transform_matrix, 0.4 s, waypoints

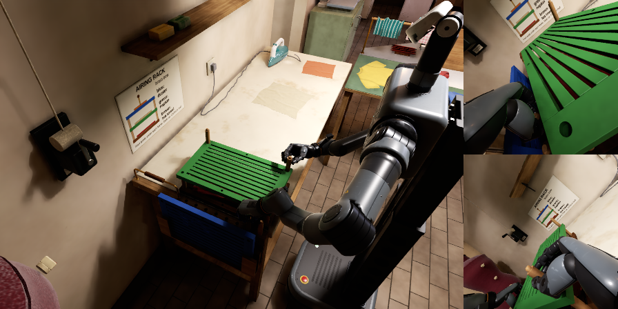R 372 51 1025, 9 100 0, 100 -9 0, 13, tips 17 31 123, 25 60 125, 6 60 124, -14 43 57. L 422 325 916, 0 0 -100, -100 -5 0, 10, tips 16 -32 123, 25 -59 125, 6 -59 124, -13 -40 61. Base. Camera 169 935 1885, 35 -64 -69, -88 -48 0
right matrix: -0.001 0.996 0.086 0.372 -0.004 -0.086 0.996 0.051 1.000 0.001 0.004 1.025; gripper: 0.013; thumb: 0.017 0.031 0.123; index: 0.025 0.060 0.125; middle: 0.006 0.060 0.124; ring: -0.014 0.043 0.057
left matrix: 0.046 -0.999 -0.001 0.422 -0.999 -0.046 0.005 0.325 -0.005 0.000 -1.000 0.916; gripper: 0.010; thumb: 0.016 -0.032 0.123; index: 0.025 -0.059 0.125; middle: 0.006 -0.059 0.124; ring: -0.013 -0.040 0.061
base: 0.000 0.000 0.000

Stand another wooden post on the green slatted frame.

right matrix: -0.001 0.996 0.086 0.372 -0.004 -0.086 0.996 0.051 1.000 0.000 0.004 1.021; gripper: 0.001; thumb: 0.021 0.059 0.112; index: 0.024 0.044 0.119; middle: 0.006 0.049 0.118; ring: -0.013 0.043 0.057
left matrix: 0.046 -0.999 0.000 0.422 -0.999 -0.046 0.005 0.325 -0.005 0.000 -1.000 0.916; gripper: 0.000; thumb: 0.019 -0.054 0.116; index: 0.024 -0.047 0.121; middle: 0.006 -0.050 0.120; ring: -0.013 -0.041 0.057
